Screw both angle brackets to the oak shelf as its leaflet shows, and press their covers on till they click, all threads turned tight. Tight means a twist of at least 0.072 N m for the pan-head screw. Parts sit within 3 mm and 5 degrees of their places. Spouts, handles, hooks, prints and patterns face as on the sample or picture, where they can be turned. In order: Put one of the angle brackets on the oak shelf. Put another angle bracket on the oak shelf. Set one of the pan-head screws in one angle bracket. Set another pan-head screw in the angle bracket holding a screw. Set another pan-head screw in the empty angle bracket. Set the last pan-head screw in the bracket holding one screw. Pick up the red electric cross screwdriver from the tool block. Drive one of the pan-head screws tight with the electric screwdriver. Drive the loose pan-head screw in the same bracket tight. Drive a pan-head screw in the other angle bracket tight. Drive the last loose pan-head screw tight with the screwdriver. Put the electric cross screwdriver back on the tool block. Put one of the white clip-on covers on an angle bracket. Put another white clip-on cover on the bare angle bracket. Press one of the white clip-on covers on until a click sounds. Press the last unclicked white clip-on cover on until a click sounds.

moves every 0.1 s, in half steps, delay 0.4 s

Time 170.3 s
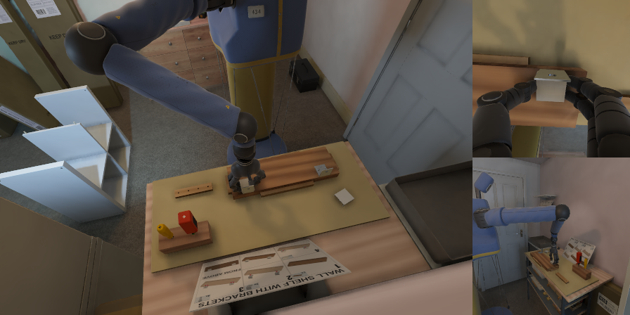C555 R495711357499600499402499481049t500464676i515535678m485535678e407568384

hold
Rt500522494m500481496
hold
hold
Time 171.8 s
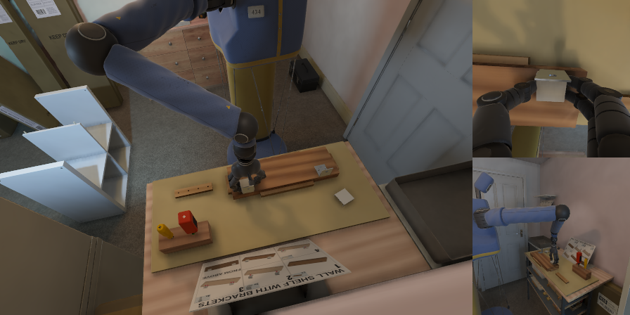C555 R496711357499600499402499481049t500464676i515535678m485535678e408568384

hold
R501496504
R501494504
R501490504
R501488504
R501486508
R500486511
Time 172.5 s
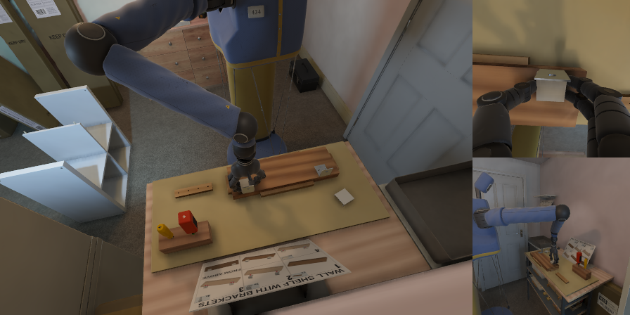C555 R495711357499600499402499481049t500463676i515535678m485535678e407568384

R500486511
R499490509
R500492506t500521494i500483496m500482495
hold
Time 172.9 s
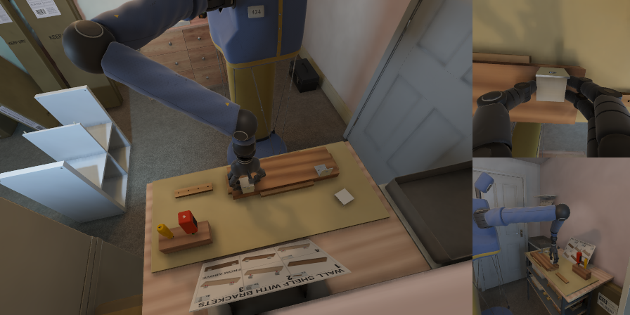C555 R495709358499600499402499481049t500463676i515535678m485535678e407567384

R501496504
hold
hold
hold
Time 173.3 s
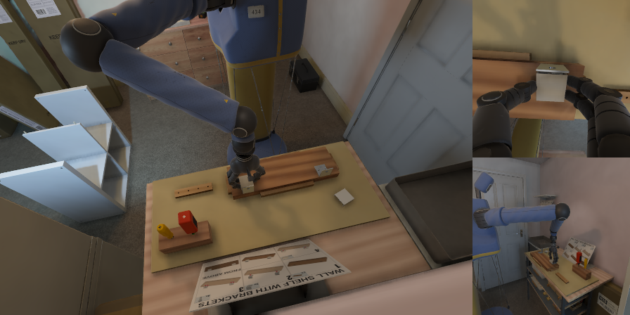C555 R495707359499600499402499481049t500463676i515535678m485535678e406566385

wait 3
R503498501
R502500499
R503504497
R503506497
R502506495
R502508495
R504508499
